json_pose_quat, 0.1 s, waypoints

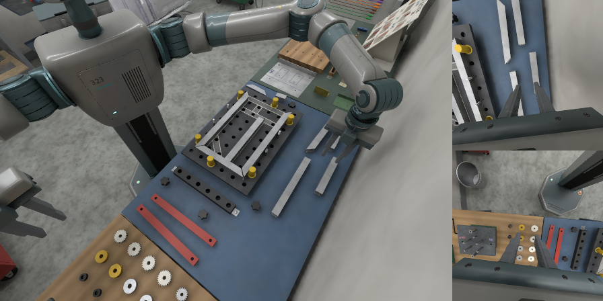R 426 -315 257, 0 0 -100, -24 97 0, 38. L 683 434 146, 0 -1 -100, 95 30 0, 36. Base. Camera 771 -50 755, -44 30 -85, 60 80 -2
{"right": {"position": [0.426, -0.315, 0.257], "rotation": [0.001, -0.122, 0.993, 0.002], "gripper": 0.038}, "left": {"position": [0.683, 0.434, 0.146], "rotation": [0.002, 0.591, 0.807, -0.002], "gripper": 0.036}, "base": [0.000, 0.000, 0.000]}

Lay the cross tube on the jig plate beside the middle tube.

{"right": {"position": [0.425, -0.315, 0.257], "rotation": [0.001, -0.122, 0.993, 0.003]}, "left": {"position": [0.710, 0.447, 0.127], "rotation": [-0.001, 0.589, 0.808, -0.001]}, "base": [0.000, 0.001, 0.000]}
